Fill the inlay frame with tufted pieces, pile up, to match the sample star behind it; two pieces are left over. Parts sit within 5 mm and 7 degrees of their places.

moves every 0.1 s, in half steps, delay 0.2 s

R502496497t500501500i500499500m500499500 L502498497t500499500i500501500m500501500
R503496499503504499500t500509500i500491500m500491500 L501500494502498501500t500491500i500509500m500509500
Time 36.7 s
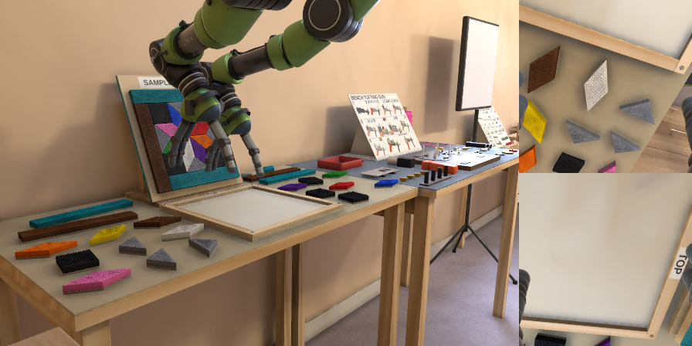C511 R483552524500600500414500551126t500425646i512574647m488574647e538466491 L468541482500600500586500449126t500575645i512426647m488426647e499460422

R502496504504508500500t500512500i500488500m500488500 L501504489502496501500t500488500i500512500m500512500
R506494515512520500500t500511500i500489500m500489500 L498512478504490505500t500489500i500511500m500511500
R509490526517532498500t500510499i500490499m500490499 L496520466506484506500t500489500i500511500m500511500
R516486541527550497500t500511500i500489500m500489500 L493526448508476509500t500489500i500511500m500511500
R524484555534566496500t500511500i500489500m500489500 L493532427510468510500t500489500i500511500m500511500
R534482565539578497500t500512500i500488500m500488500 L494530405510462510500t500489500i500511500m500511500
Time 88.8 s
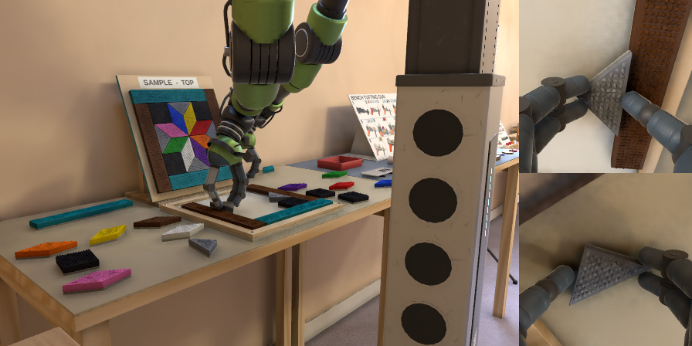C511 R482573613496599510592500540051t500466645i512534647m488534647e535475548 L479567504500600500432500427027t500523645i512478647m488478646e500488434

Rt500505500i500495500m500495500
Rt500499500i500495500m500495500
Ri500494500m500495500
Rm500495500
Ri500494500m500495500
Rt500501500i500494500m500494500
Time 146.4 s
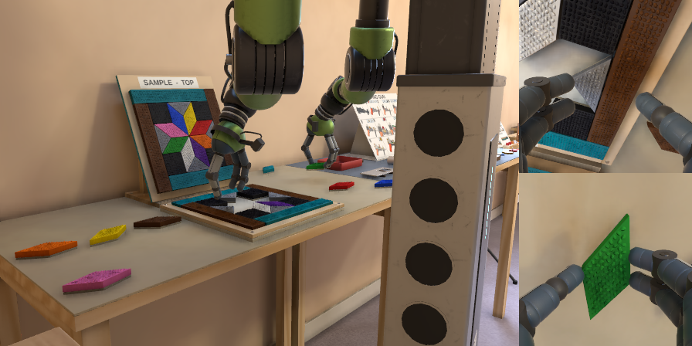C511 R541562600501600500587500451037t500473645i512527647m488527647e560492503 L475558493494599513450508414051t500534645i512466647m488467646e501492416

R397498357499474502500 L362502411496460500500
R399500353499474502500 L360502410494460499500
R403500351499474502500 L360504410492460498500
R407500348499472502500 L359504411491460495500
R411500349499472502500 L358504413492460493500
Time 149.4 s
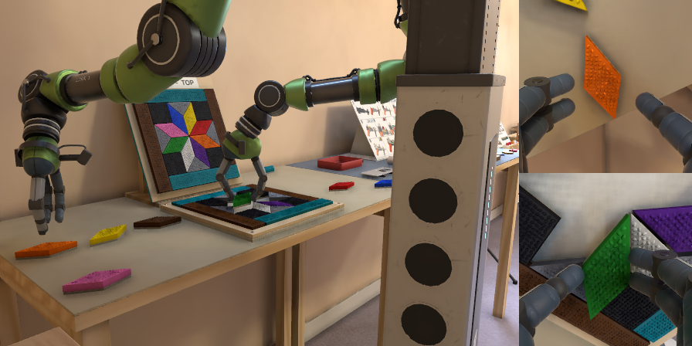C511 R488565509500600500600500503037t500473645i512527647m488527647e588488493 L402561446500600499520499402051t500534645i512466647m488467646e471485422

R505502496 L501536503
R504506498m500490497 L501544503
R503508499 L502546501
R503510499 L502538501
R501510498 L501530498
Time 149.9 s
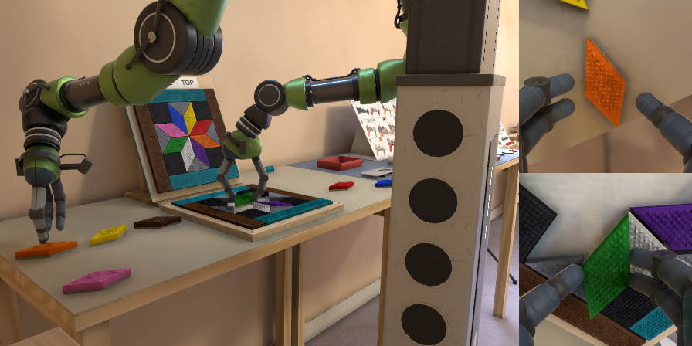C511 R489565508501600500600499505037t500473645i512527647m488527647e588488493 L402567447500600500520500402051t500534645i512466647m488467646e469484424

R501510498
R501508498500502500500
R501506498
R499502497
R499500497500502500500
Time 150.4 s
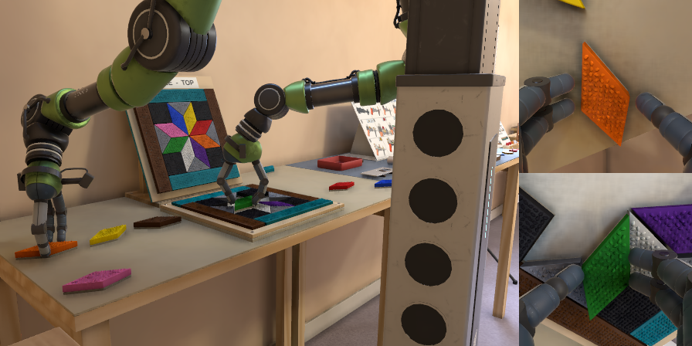C511 R489567508501600500600499505037t500473645i512527647m488527647e588488493 L402572447500600500520500402051t500534645i512466647m488467646e467483424

hold
hold
R503500499
hold
hold
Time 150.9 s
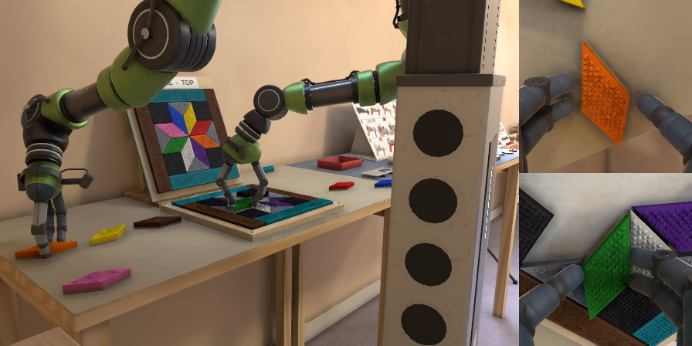C511 R489567508501600500600499504037t500473645i512527647m488527647e588489493 L401572447499600500520500402051t500534645i512466647m488467646e467483424

Rt500505499i500496499m500495499 Lt500495500i500505500m500505500
Rt500501500i500499500m500499500
Rt500498500i500502500m500502500 Lt500495500i500505500
Rt500497500i500503500m500503500 Lt500495500i500505500m500505500
Rt500496500i500504500m500504500 Lt500495500i500505500m500505500
Rt500494500i500505500m500505500 Lt500495500i500505500m500505500
Rt500493500 Lt500498500i500502500m500501500
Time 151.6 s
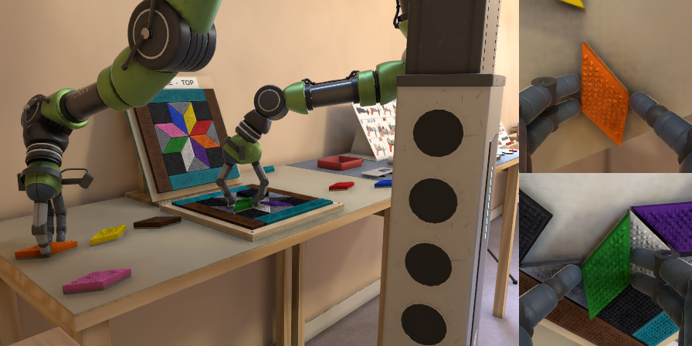C511 R489567508501600500600499504042t500470645i512530647m488530647e588488493 L402572447499600500520500402039t500528646i512472647m488472647e467483424

Rt500494500 Lt500494498i500504499m500504499
Rt500496500 Lt500491497i500507498m500507498
L502500501t500490497
R501494498t500501500 L502492501t500490498i500509498m500509498
R501486498 L502480501502500501500
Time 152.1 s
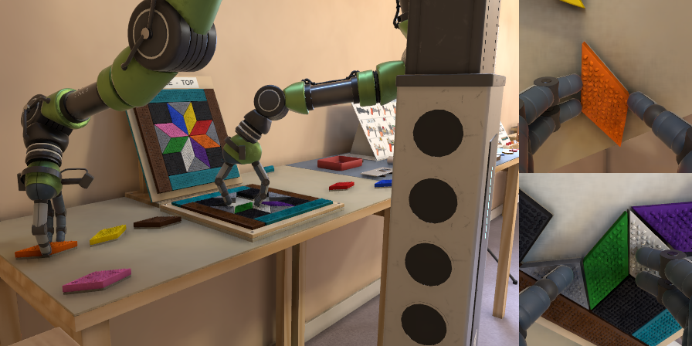C511 R489567508501600500600499504053t500463645i512533647m488533647e588488493 L402572447500600500520500402037t500527645i512473647m488473647e467483424

R502476504 L506460501502500504500
R506466515t500501500 L515442506505500507500t500490497m500508498
R513464537500502500500t500501500 L537436521507502513500
R524468567 L561440539509502517500
R538478600500504500500 L590454560511504518500
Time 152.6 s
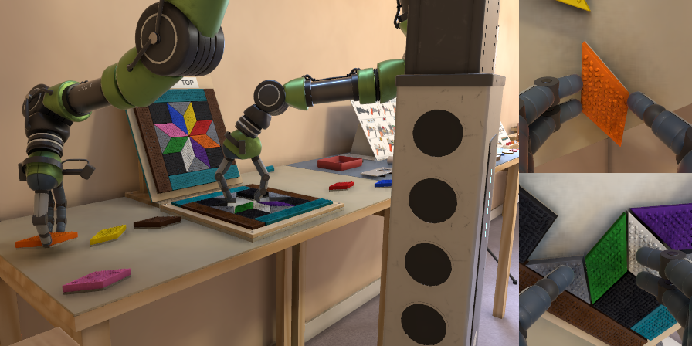C511 R489563510501600500600499503052t500464645i512533647m488533647e589488492 L403565448496600502520503402037t500527645i512473647m488473647e473486422

R553486626500508500500 L615468577513506517500
R566494643500510500500 L631478590514508515500
R579498648502514501500 L638484594518508513500
R592500646502516501500 L640486598520508509500
R602500640503520499500 L641488596521508507500
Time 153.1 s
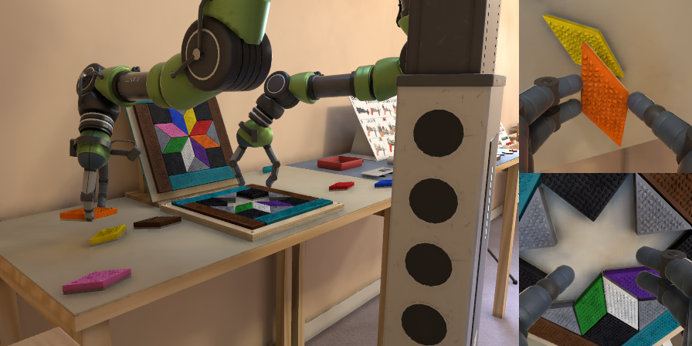C511 R499560533501600499600499498051t500465646i512533647m488533647e583488481 L423558463485598510515513402037t500527645i512473647m488473647e491491416

R611500632503524499500 L643490597521508503500
R623498624503526499500 L641492596521510500500
R634500613501530498500 L640492598519510495500
R642500603501532498500 L640494598516510493500
R649500591501536498500 L641494600513510489500
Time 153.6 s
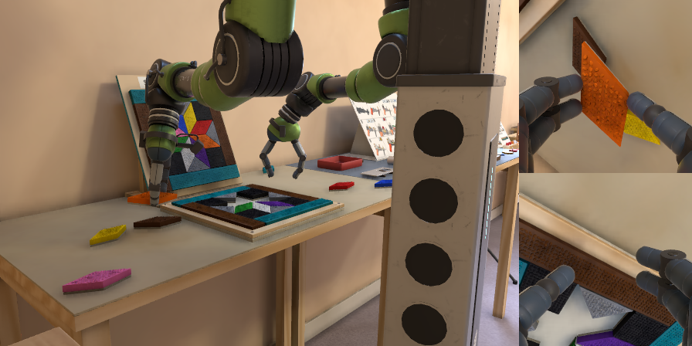C511 R519560559500600499599500483051t500465646i512533647m488533647e569490478 L450556483482595524509526404037t500527645i512473647m488473647e500492411

R654502580501538498500 L641496600511510488500
R654504569501540498500 L641498600508510486500
R647506558501540498500 L641498600505510487500
R624508540501534498500 L641502600501510487500
R593506527501526498500 L641506600493510487500
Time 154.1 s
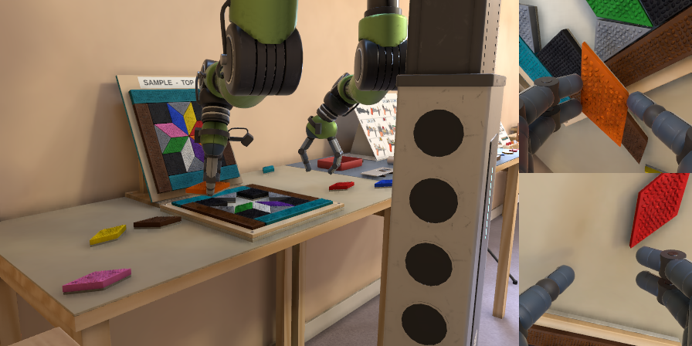C511 R548561575499600499591501459051t500465646i512534647m488533647e560491483 L476556503490595531505532405037t500527645i512473647m488473647e500491418

R559504513499518497500 L629516593482508487500
R533502507 L609524580469506489500
L588530568461506492500
R505500498501502498500 L571530554457504494500
L556526543463504497500
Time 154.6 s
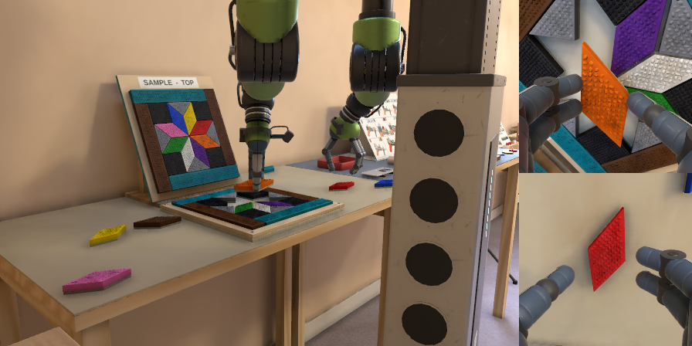C511 R560562579499600499585500448051t500465646i512534647m488533647e558492487 L500560520498598519502519402037t500527645i512473647m488473647e503484442

L540518527471502498500
L525508512
hold
hold
hold
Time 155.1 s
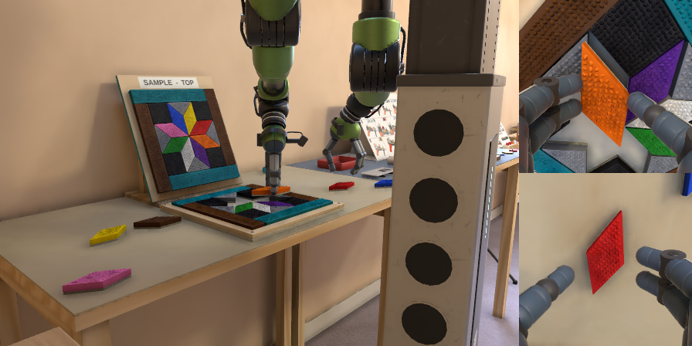C511 R561562579500600500585500448051t500465646i512534647m488533647e558492487 L508564526500600500501500400037t500527645i512473647m488473647e505470465

hold
hold
R500504500 L499502497
R498512499 L500506496
R499524497 L501510494
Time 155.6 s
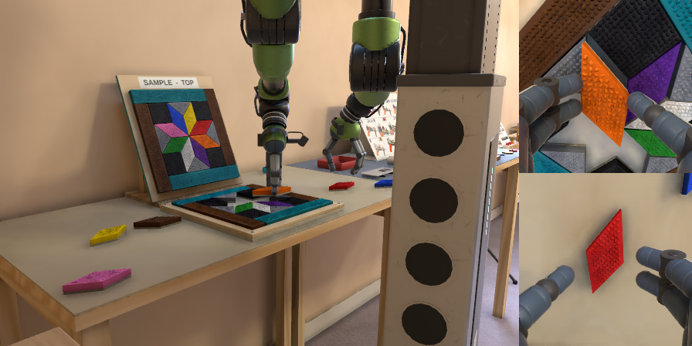C511 R560562579500600500585500448051t500465646i512534647m488533647e558492487 L508564526500600500501500400037t500527645i512473647m488473647e505469466

R498534496 L501510494
R499540497 L500512496
R499544497 L499512497
R499538497 L501510498
R501530498 L504508498502498501500
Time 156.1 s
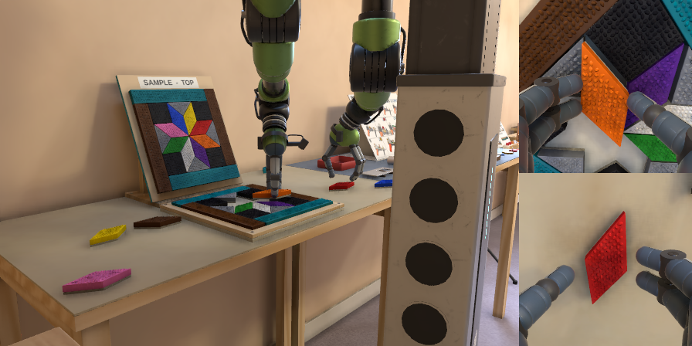C511 R560569579500600500585500448051t500465646i512534647m488533647e558492488 L508566526500600500501500400037t500527645i512473647m488473647e505468468

L505504498
L505504496500496500500
hold
hold
hold
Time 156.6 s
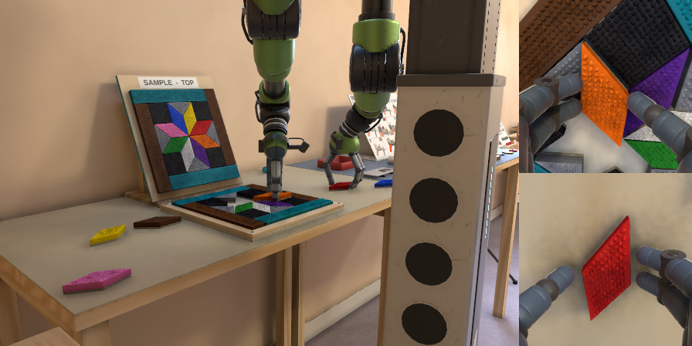C511 R560572579500600500585500448051t500465646i512534647m488533647e559492489 L508567526500600501502501400037t500527645i512473647m488473647e506466469

hold
hold
hold
R499498497
hold
R498498496
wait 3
Rt500504500i500496500m500495500 Lt500493499i500506499m500506499
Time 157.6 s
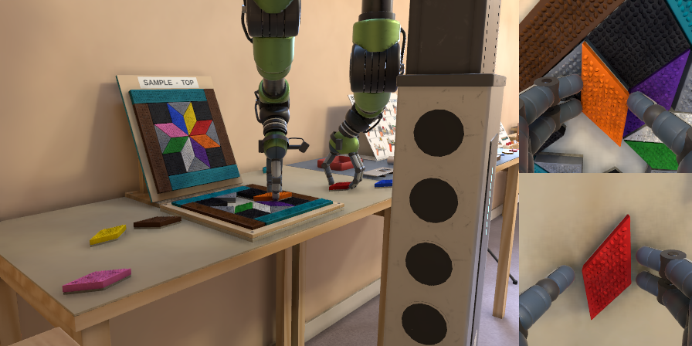C511 R560573579500600500585500448051t500465646i512534647m488533647e559492489 L508567526500600501502501400037t500527645i512473647m488473647e506466470

Rt500505500i500495500 Lt500498500i500502500m500502500
Rt500505500i500495500m500495500 Lt500501500i500499500m500499500
Rt500505500i500495500m500494500 Lt500502500i500498500m500498500
Rt500505500i500495500m500494500 Lt500503500i500496500m500496500
Rt500505500i500495500m500494500 Lt500504500i500495500m500495500
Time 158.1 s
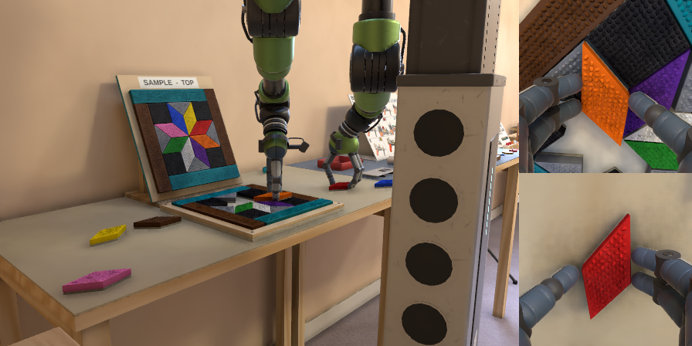C511 R560573579500600500585500448041t500470646i512529647m488528647e559492489 L508567526500600500502500400039t500529645i512472647m488472647e506466470

Rt500501500i500499500m500498500 Lt500506500i500493500m500494500
Rt500505499i500496499m500496499 Lt500507500i500493500m500494500
Rt500509497i500494498m500493498 Lt500506500m500495500
Rt500511497i500492498m500492498 Li500496500m500496500
R501496498m500492497 L501498498502500501500m500497500
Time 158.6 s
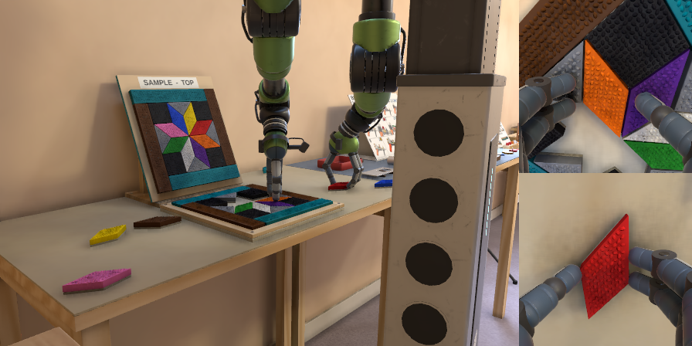C511 R560572579500600500585500448038t500472646i512527647m488526647e559492489 L508567526500600500502500400053t500536645i512466646m488466646e506466470

R502486497t500510497i500491498m500491497 L501488498506500501500
R502474497 L500476496513500501500i500499500m500499500
R496464495 L499462490523496499500t500498500i500502500m500502500
R488458493500496500500 L495450481533492498500
R480454491500494500500 L491444474539488497500
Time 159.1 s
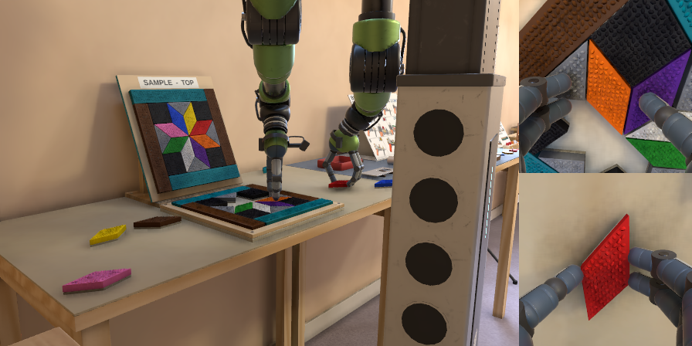C511 R560570579500600500585500448037t500472645i512526647m488526647e558492488 L508565526500600506503506400056t500537645i512464646m488464646e505473461

R457458483500486500500 L478448458538474494500i500502500
R430466474500478500500 L464456438533456491500t500499500i500501500m500501500
R396478460500468500500 L447470415521432487500
R370486445500462500500 L435482396513416482500
R358494431500460500500 L425492384505404480500
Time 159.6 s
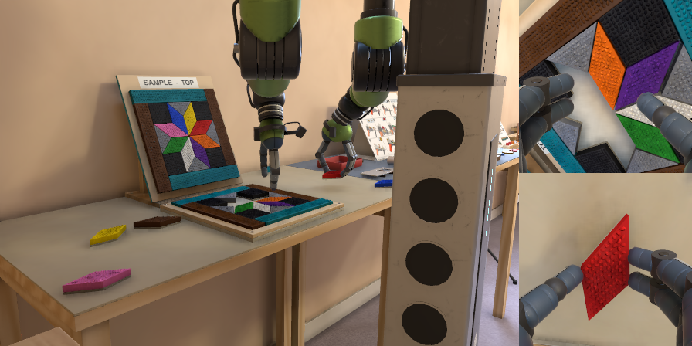C511 R550563576500600500590500457037t500472645i512526647m488526647e559491484 L504556518499596528523527407052t500535645i512466647m488466647e503488433

R353496419501460503500 L422498378499400477500
R356498409501462503500 L421502375495398476500
R362500399501464503500 L423506376492398477500
R370502389499466502500 L422510378487396479500
R377504384499470502500 L423512381483396481500
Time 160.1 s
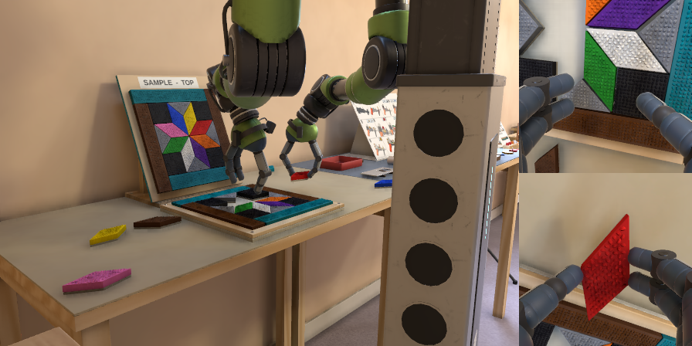C511 R523562561501600500598499481037t500472645i512526647m488526647e568490478 L488555496495596526579520442052t500535645i512466647m488466647e502492409

R390508382499474502500 L423512381483396481500
R405510387498478503500 L421512380482396483500
R429510407500484504500 L421512380484396484500
R453510430498490503500 L421512380485396487500
R474506457499494502500 L421510380488396489500
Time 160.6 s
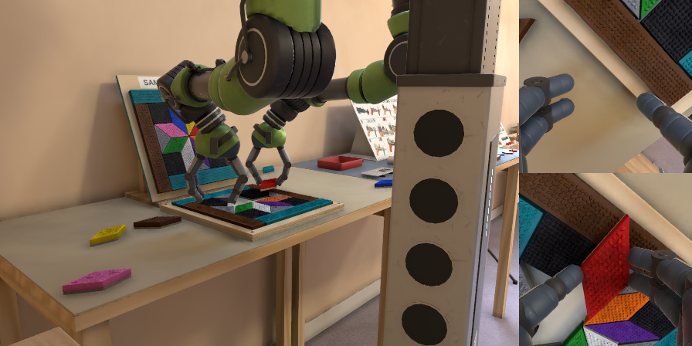C511 R502563539501600500600499499037t500472645i512526647m488526647e579489480 L473558472495599512600504506052t500535645i512466647m488466647e510492396

R488504477 L421508380489396491500
L421506380492394493500
L421504380494394494500
L422504378496394495500
L422502378495396497500
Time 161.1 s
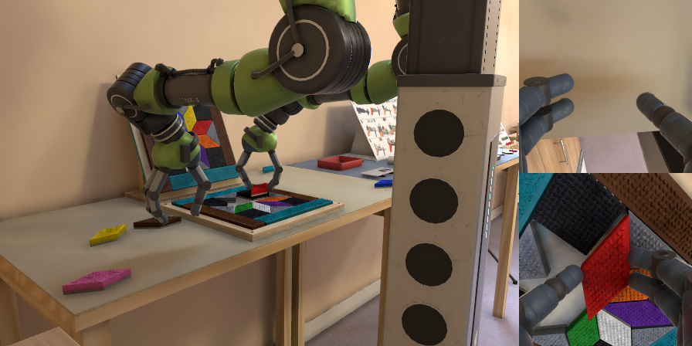C511 R498564534501600500600499502037t500472645i512526647m488526647e581489482 L458559448498600503572499570052t500535645i512466647m488466647e521491394

L419504379497396498500
L419504379497396501500
L423504385497402501500
L431506394497410501500
L444506416497430501500
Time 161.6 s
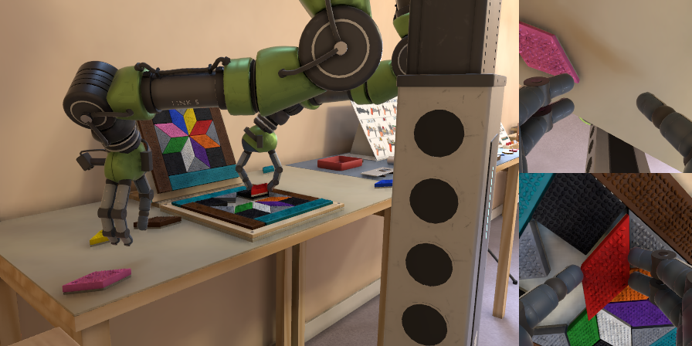C511 R498564534500600500600500502037t500472645i512526647m488526647e581489482 L443560425500600502509498600052t500535645i512466647m488466647e526490403

L461506439497448501500
L475504463496470502500
hold
L496500491
hold
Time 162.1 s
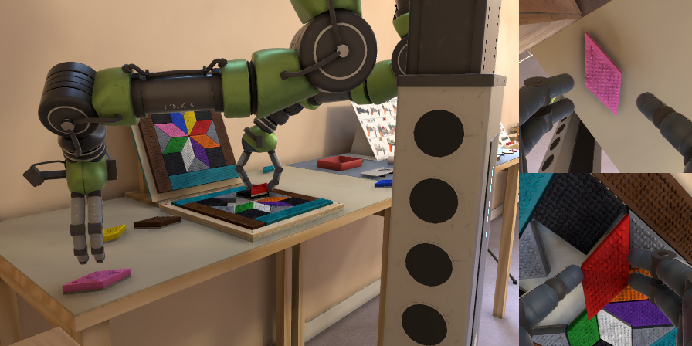C511 R498564534500600500600500502037t500472645i512526647m488526647e581489482 L435561413500600501474499597052t500535645i512466647m488466647e524490406

hold
L500498500500500500500
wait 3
L503500499
hold
R502500501
L503500499
hold
hold
R503500499500498500500 L502506501
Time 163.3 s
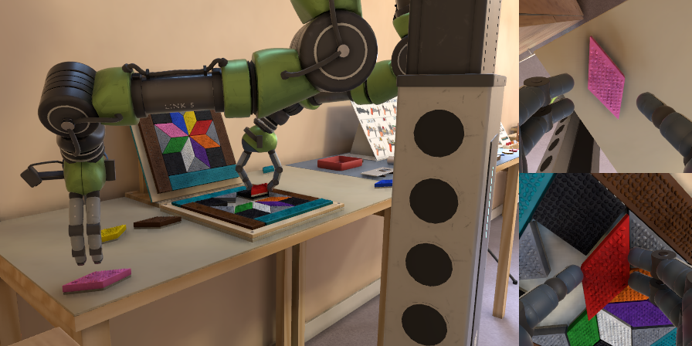C511 R498564534500600500600500502037t500472645i512526647m488526647e581489482 L435561413500600500474500597052t500535645i512466647m488466647e524490406

R504502498 L502514501
R504506498500496500500 L501528503
R504508498 L501538503500498500500
R501510498 L500544500
R500510500 L502546501
R502512501 L501538498
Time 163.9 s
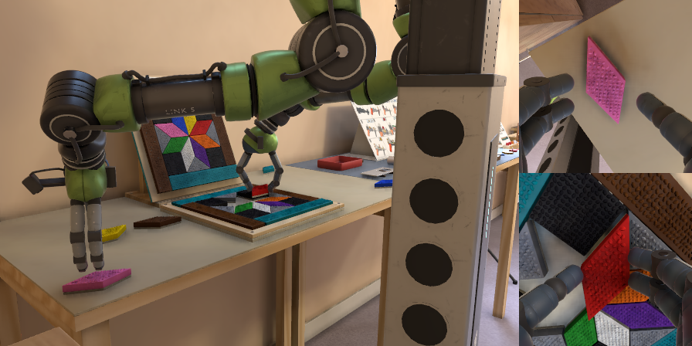C511 R499565534501600500600499503037t500472645i512526647m488526647e581489482 L435565413500600500473500596052t500535645i512466647m488466647e523491406

R503510502 L500530500
R503508502500498500500 L501518498
R502504504
hold
R502502501
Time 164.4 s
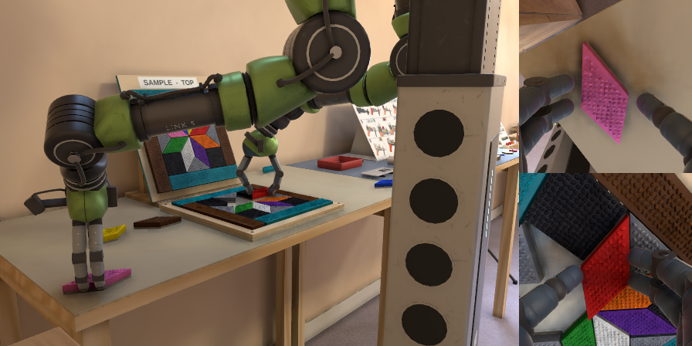C511 R499567534501600500600499504037t500472645i512526647m488526647e580489482 L435572413500600500473500596052t500535645i512466647m488466647e521491406

hold
hold
hold
hold
L499498502
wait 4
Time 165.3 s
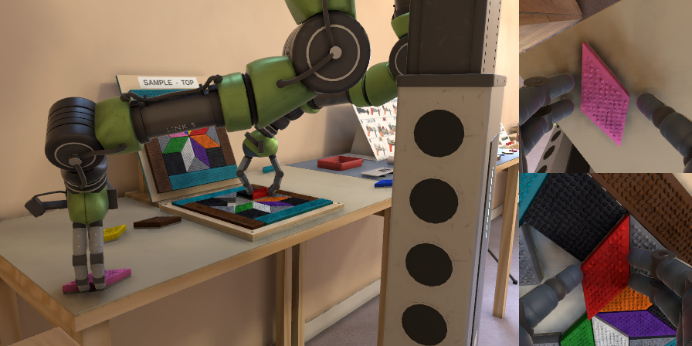C511 R499567534501600500600499504037t500472645i512526647m488526646e580489482 L435572413500600500473500596052t500535645i512466647m488466647e521491406

hold
Rt500505499i500496499m500496499 Lt500495500i500505500m500505500
Rt500501500i500499500m500499500
Rt500499500i500502500m500502500 Lt500495500i500505500m500505500
Rt500498500i500503500m500503500 Lt500495500i500505500m500505500
Rt500497500i500505500m500505500 Lt500495500i500505500m500505500
Rt500495500i500507500m500507500 Lt500495500i500505500m500505500
Rt500495500i500508500m500508500 Lt500499500i500501500m500501500
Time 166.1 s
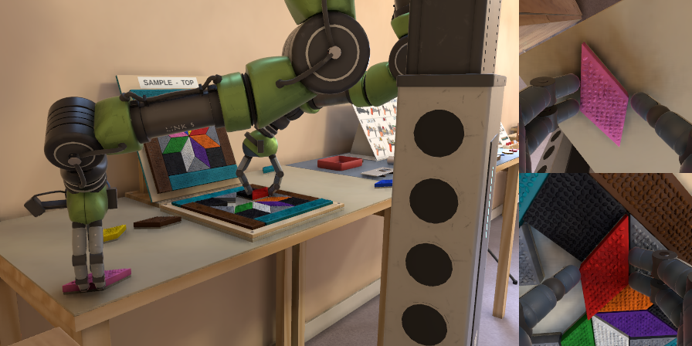C511 R499567534501600500600499504041t500470645i512527646m488527646e580489482 L435572413500600500473500596040t500529645i512472647m488472647e521491406

Rt500497500i500507500m500508500 Lt500496499i500503499m500503499
Ri500506500 Lt500492497i500506498m500506498
Lt500490497i500508498m500508498
R503496499i500503501m500503501 L500492500
R503488499m500502501 L501480498t500490498i500508498m500508498
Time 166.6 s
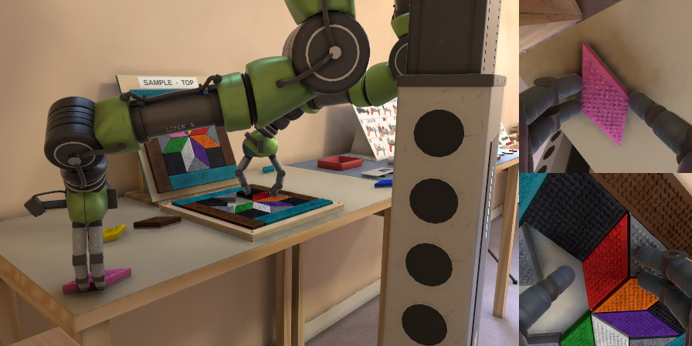C511 R499568534501600500600499504053t500465645i512535646m488535646e580489482 L435572413500600500473500596037t500527645i512473646m488473647e521491406

R504476505i500501501m500501501 L502464504
R508464514502502501500i500497500m500497500 L509450512500502500500
R522462531500506500500 L518446533
R537466556500514500500 L529454558500504500500
R559476582500520500500i500498500m500498500 L544468589500506500500
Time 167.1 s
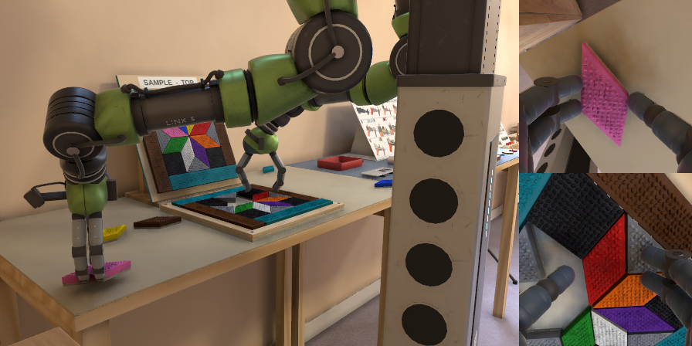C511 R500564535500600500600500504054t500465645i512536647m488536647e580489481 L435567414500600500473500596037t500527645i512473646m488473646e524490406

R578486602500528500500 L552482615500508500500
R597494612500534500500 L563492632501510498500
R611498613501540498500 L566496639503510499500
R620498609501544498500 L569498642503510499500
R629498601501548498500 L570500645502510501500
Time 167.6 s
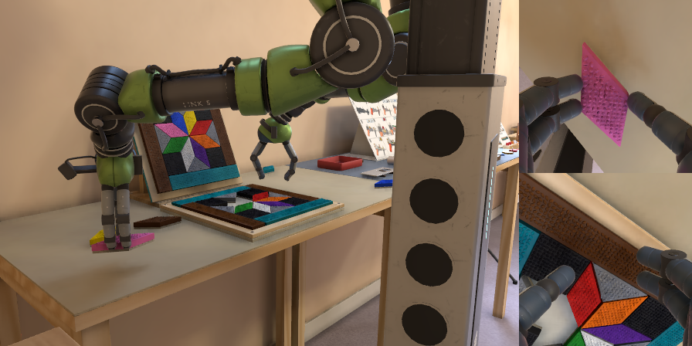C511 R512560552500600499599500488052t500465645i512534647m488534647e572490477 L443562433500600499478501597037t500527645i512473646m488473646e530489396

R637500591501550498500 L570500645503510499500
R642500582501554498500 L570500648503510499500
R647500574501556498500 L569498647503510499500
R652500565502560497500 L569498647503510499500
R656500558502564497500 L569498647503510499500
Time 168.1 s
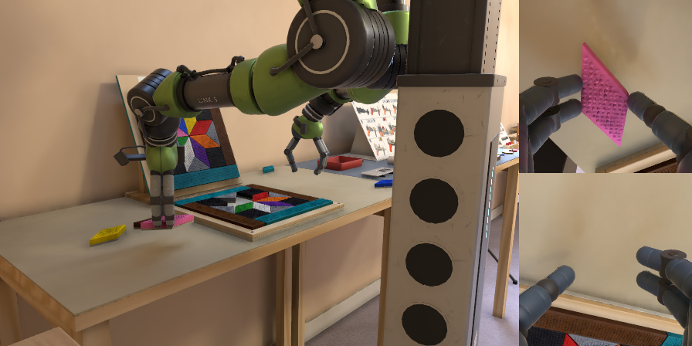C511 R537560571499600499590500457052t500465645i512534647m488534647e562491480 L456562461500600499484501599037t500527645i512473646m488473646e520490388

R659500548501568498500 L570498648503510499500
R660500542501572498500 L571500646503510499500
R662500534501574498500 L571502646503510499500
R657504527501574498500 L566506639503508499500
R647504521501570498500 L561508628503508499500
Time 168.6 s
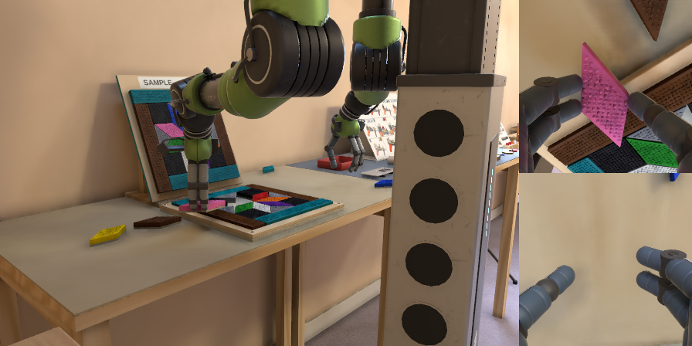C511 R567560583499600500563501422052t500465645i512534647m488534647e557492487 L469562490500600499491501600037t500527645i512473646m488473646e506492398

R621506513501560498500 L550508606
R592504508499546497500 L539508577501506498500
R558504503499530497500 L525506549
hold
R513500498501508498500
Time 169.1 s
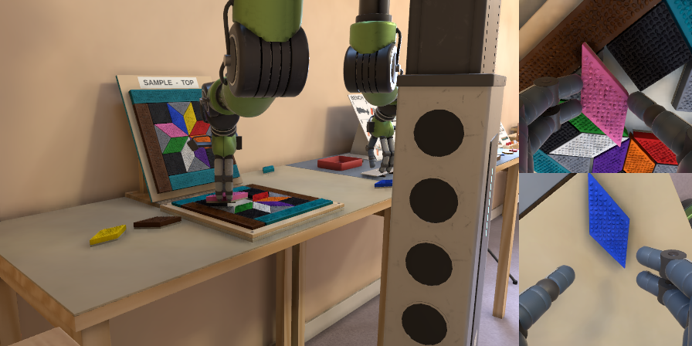C511 R591561587499600500527500404052t500465645i512534647m488534647e558492494 L479564512500600499496501600037t500527645i512473646m488473646e501492413

R504498498 L502498501502500501500
hold
hold
hold
R499506497 L499502497
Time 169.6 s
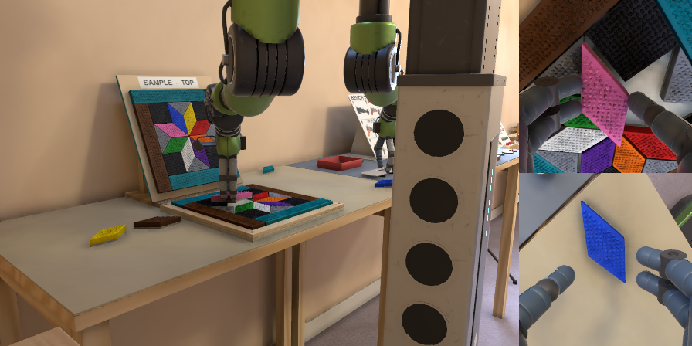C511 R594562587500600500522500402052t500465645i512534647m488534647e558492494 L480564514500600500497500600037t500527645i512473646m488473646e501492415

R499512497 L500504496
R498526496500502500500 L500506496
R499534497 L500508496
R500542496 L499510497
R500544496 L501512498
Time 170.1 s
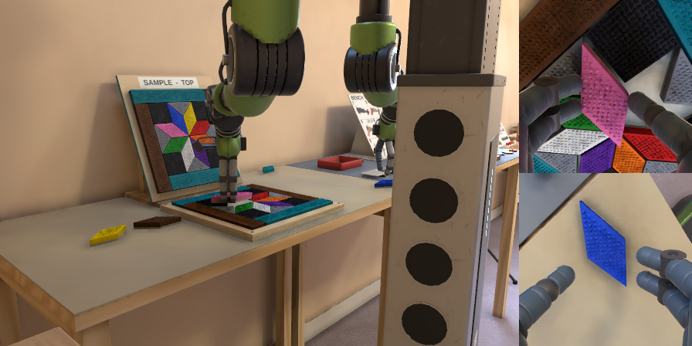C511 R594565587500600500521500402052t500465645i512534647m488534647e558493494 L480565514500600500496500600037t500527645i512473646m488473646e501492414

R500538496 L499512497500502500500
R501528498 L498510496
R501516498
L496504495
hold
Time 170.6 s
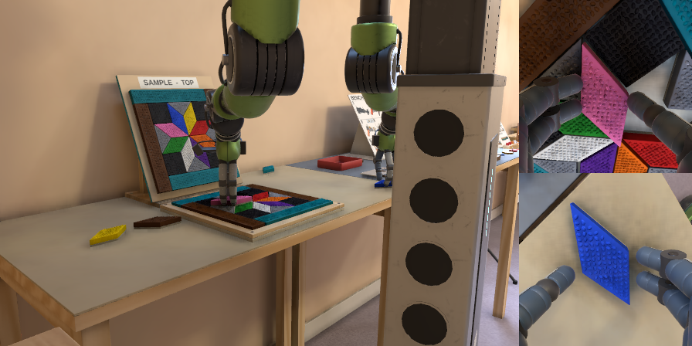C511 R594572587500600500521500402052t500465645i512534647m488534647e559493496 L480567514500600500497500600037t500527645i512473646m488473646e501492415

hold
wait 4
R498498495 L500500496
hold
hold
hold
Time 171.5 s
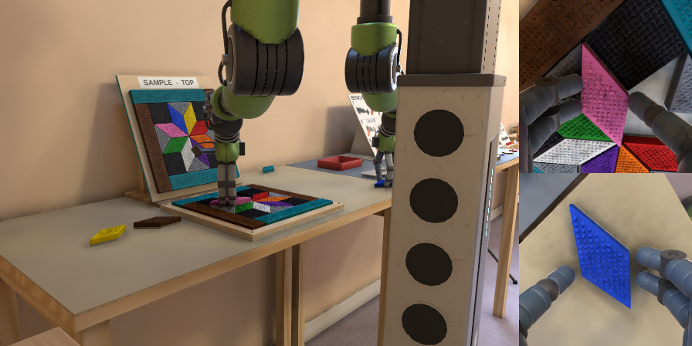C511 R594572587500600500521500402052t500465645i512534647m488534647e559493495 L479567514500600500497500600037t500527645i512473646m488473646e501492415

R501498498
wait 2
Rt500505500i500495500m500495500 Lt500495499i500504499m500504499
Lt500499500i500501500m500501500
Ri500495500m500495500 Lt500501500i500498500m500498500
Rt500505500i500494500m500494500 Lt500503500i500497500m500497500
Rt500505500i500494500m500494500 Lt500504500i500496500m500496500
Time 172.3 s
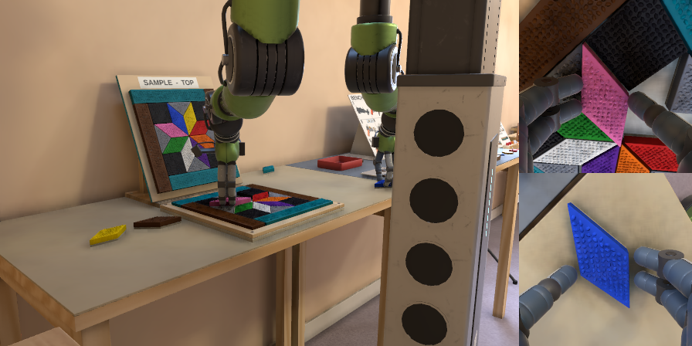C511 R594572586500600500521500402044t500469645i512530647m488530647e559493495 L479567514500600500497500600038t500528646i512473646m488473646e501492415

Rt500505500i500494500m500494500 Lt500506500i500494500m500494500
Rt500502499i500498499m500498499 Lt500504500i500493500m500493500
Rt500506498i500496498m500496498 Li500494500m500494500
Rt500510497i500493497m500493497 Lt500501500i500495500m500495500
hold
